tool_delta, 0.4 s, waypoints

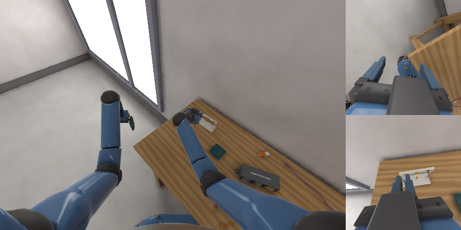R 160 700 580, 56 54 62, 74 0 -67, 13. L -272 685 471, 0 100 0, 100 0 0, 94. Base. Camera 826, 0 77 63, 100 0 0

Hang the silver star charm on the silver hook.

R498501504500500500499 L500500500 B500500500
